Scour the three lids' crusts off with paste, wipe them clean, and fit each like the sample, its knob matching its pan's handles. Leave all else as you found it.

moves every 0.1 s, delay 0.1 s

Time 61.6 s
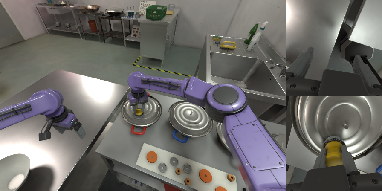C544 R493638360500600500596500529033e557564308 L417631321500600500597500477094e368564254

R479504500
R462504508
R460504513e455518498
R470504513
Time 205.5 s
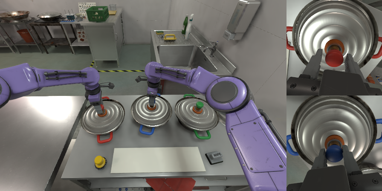C544 R512635374500600500475500403038e554556306 L438635363500600500482500598054e415541292

hold
hold
R500500500500499500516 L500501500500501500460
L500501500500502500460
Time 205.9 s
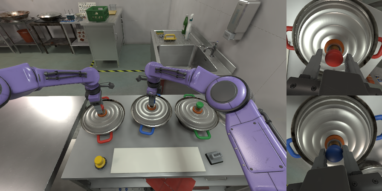C544 R512635374500600500471500404038e554556306 L438635363500600500482500598054e415541292

R500500500500498500500 L500501500500502500460
R500500500500497500500 L500501500500503500490
R500500500500492500500 L500502500500508500490
R500500500500484500500 L500503500500516500490
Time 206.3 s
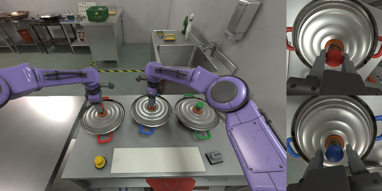C544 R512635374500600500472500404054e554556306 L438635363500600500483500599038e415541292

R500500500500467500500 L500504500500534500500
R499500500500449500500 L500504500500552500500e484513500
R500501501500436500500 L500504500500565500500e479517500
R500501501500430500500 L500504500500572500500e478519500
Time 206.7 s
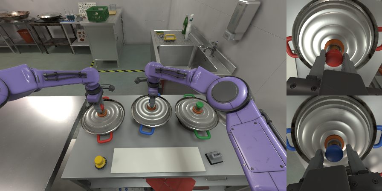C544 R512635374500600500500500400054e555557307 L438635363500600500511500599038e413543292

R500500501500428500500 L500504500499574500500e479519499
R500500500500428500500 L500504500499575500500e481520500
R500500501500427500500 L500504500499575500500e483520500
R500501501500427500500 L500504500499575500500e485520500
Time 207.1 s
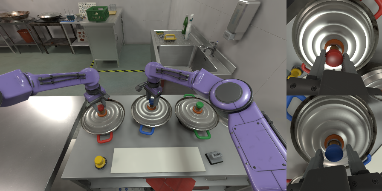C544 R512635375500600500569500428054e558560307 L438635363500600501578500563038e406548292

R500501501500427500500 L500504500499575500500e487519500
R501501501500427500500 L500504500499575500500e488519500
R500500500500427500500 L500503500499575500500e488519499
R500500500500427500500 L500503500500575500500
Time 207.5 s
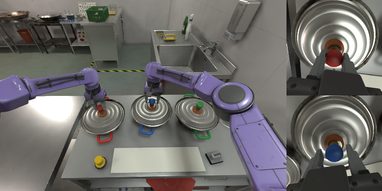C544 R512635375500600500600500498054e560564308 L438635363500600500599500488038e402553292

R500500501500428500500e504513502 L500503500500575500500
R500501500500428499500 L500503500500575500500
R500501501500428500500 L500503500500575500500e492518500
R500501500500427500500 L500503500500575500500
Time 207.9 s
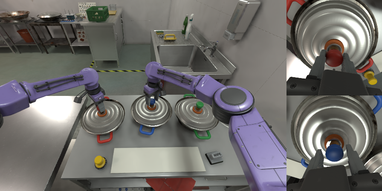C544 R512635375500600500573500569054e562567308 L438635363500600500561500421038e399558292

R500500501500427500500e504512500 L500503500500575500500
R500500500500427500500 L500503500500575500500
R500500500501427500500 L500503500500575500500e494517499
R500500500500427500500 L500503500500575500500
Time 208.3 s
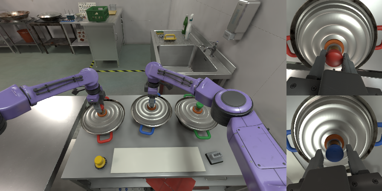C544 R512635375500600500503500600054e563571309 L438635363500600500486500401038e397563292

R500500500500427500500e503512500 L500503500500575500500e495517499
R500500501500427500500 L500503500500575500500
R500501501500427500500 L500503500500575500500e496516499
R500500501500427500500 L500503500500575500500
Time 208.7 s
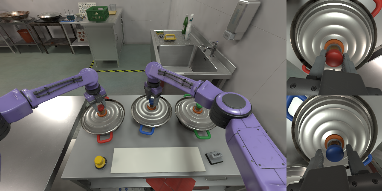C544 R512635374500600500431500572054e563574309 L438635363500600500419500441038e395568292

R500501500500427500500e502512500 L500503500500575500500e496517499
R500500500500427500500 L500503500500575500500
R501501500500428500500 L500503500500575500500
R501500501500428500500e501509499 L500503500500573500500e497515500
